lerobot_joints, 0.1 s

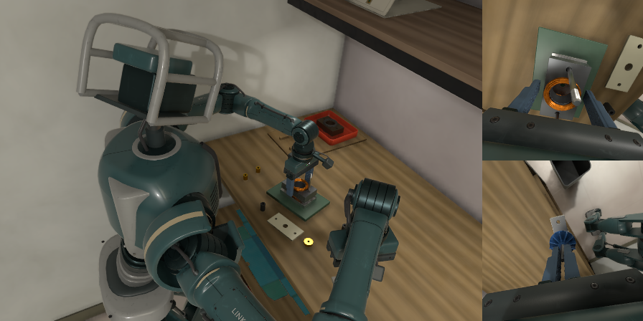R joints 130 77 -104 122 -69 106 -33, 330 -330 270, 0 0 -100, -98 18 0, 7. L joints 76 38 -84 99 79 -89 -7, 467 152 58, 1 0 -100, -92 -39 -1, 76. Torso joints 377. Base. Camera -29 -704 930, 26 74 -62, 95 -32 1
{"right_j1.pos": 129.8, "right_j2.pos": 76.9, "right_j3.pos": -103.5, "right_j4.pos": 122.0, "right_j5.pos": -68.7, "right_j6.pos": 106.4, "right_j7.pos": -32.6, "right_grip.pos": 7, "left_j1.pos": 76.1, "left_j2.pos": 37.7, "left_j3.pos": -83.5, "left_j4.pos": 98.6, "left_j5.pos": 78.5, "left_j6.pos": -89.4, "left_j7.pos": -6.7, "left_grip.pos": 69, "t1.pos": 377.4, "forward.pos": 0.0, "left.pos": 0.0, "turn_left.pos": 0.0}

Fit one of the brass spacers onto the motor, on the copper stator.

{"right_j1.pos": 129.9, "right_j2.pos": 76.9, "right_j3.pos": -103.4, "right_j4.pos": 122.0, "right_j5.pos": -68.6, "right_j6.pos": 106.5, "right_j7.pos": -32.6, "right_grip.pos": 0, "left_j1.pos": 77.2, "left_j2.pos": 37.8, "left_j3.pos": -82.6, "left_j4.pos": 99.1, "left_j5.pos": 79.7, "left_j6.pos": -90.9, "left_j7.pos": -6.4, "left_grip.pos": 69, "t1.pos": 377.5, "forward.pos": 0.0, "left.pos": 0.0, "turn_left.pos": 0.0}
